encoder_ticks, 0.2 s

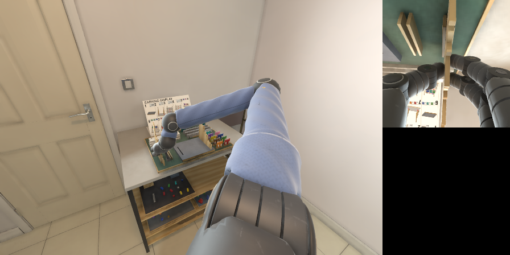R joints 0 98 -14 131 -58 -46 67, 613 -646 84, 58 -40 -71, 57 82 0, 0, tips 0 -11 176, 15 11 177, -15 11 178. Torso joints 610. Base. Head -62 28. Camera 96 -89 653, 41 -77 -48, -88 -47 0
2045,3164,1889,3540,1389,1522,2812,0,0,-11,176,15,11,177,-15,11,178,610,0,0,2048,1342,2371

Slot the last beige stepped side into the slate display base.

2046,3166,1895,3542,1380,1526,2820,0,0,15,161,15,-9,167,-15,-10,168,610,0,0,2048,1343,2371
